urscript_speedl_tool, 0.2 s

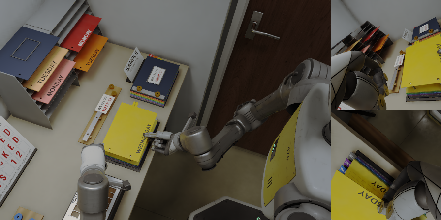R 12 1058 613, -93 17 33, 19 98 3, 0, tips 18 47 133, 18 57 135, 7 48 68, -11 46 60. L -136 968 458, -5 96 26, 20 27 -94, 0, tips 25 -67 94, 24 -58 109, 6 -43 69, -11 -41 63. Base. Camera 1128, 6 82 57, 100 -8 0

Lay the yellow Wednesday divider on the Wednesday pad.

speedl(in_tool([-0.001, 0.029, 0.003, 0.00, 0.00, 0.00]), a=5) # right
rq_move(255) # right
set_thumb([0.000, 0.000, 0.000]) # right
set_index([0.000, 0.000, 0.000]) # right
set_middle([0.000, 0.000, 0.000]) # right
set_ring([0.000, 0.000, 0.000]) # right
speedl(in_tool([0.000, 0.000, 0.000, 0.00, 0.00, 0.00]), a=5) # left
rq_move(255) # left
set_thumb([0.000, 0.010, -0.001]) # left
set_index([0.000, 0.000, 0.000]) # left
set_middle([0.000, 0.000, 0.000]) # left
set_ring([0.000, 0.000, 0.000]) # left
set_base([0.000, 0.000, 0.00])
